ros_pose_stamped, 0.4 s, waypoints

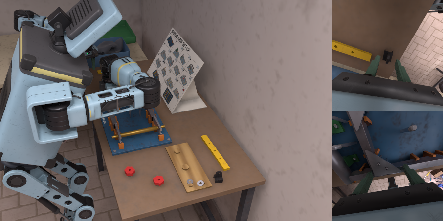R 289 87 81, -10 0 -100, 2 -100 0, 85. L 251 477 58, 0 0 -100, -98 -19 0, 42. Base. Camera 96 -1270 1036, 27 76 -60, 95 -32 2
right_pose: {position: {x: 0.2886, y: 0.0868, z: 0.0807}, orientation: {x: -0.999, y: -0.012, z: 0.048, w: 0.002}}
right_gripper: {position: 0.0846}
left_pose: {position: {x: 0.2510, y: 0.4773, z: 0.0583}, orientation: {x: 0.770, y: -0.638, z: 0.001, w: 0.001}}
left_gripper: {position: 0.0421}
base: {forward: 0.0000, left: 0.0000, turn_left: 0.000}

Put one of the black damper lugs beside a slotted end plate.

right_pose: {position: {x: 0.2876, y: 0.0871, z: 0.1229}, orientation: {x: -0.999, y: -0.012, z: 0.048, w: 0.002}}
left_pose: {position: {x: 0.2512, y: 0.4776, z: 0.0180}, orientation: {x: 0.767, y: -0.641, z: 0.000, w: 0.002}}
base: {forward: 0.0000, left: -0.0001, turn_left: 0.000}
